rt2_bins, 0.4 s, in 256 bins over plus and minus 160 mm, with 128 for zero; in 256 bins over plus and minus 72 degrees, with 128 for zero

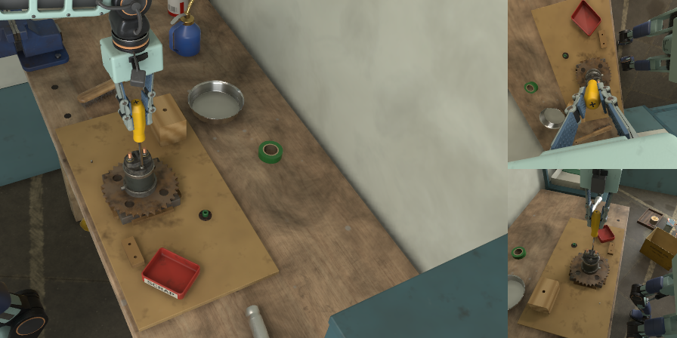R 467 35 285, 0 -1 -100, -100 -5 0, 26. Camera 225 -786 1125, 35 55 -76, 89 -46 8

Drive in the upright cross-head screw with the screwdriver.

0 128 127 130 128 127 63 255
